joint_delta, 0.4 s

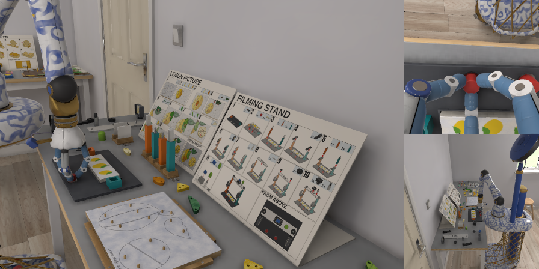R joints 53 38 -4 131 16 11 -134, 248 -277 32, 1 0 -100, 45 89 1, 16, tips 0 -16 145, 14 8 145, -14 8 145. Torso joints 591. Base. Camera 86 -1207 476, 51 79 -33, 85 -53 4

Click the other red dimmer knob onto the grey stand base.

R505514505496500490499485t500511494i487491493m513491492 B500500500
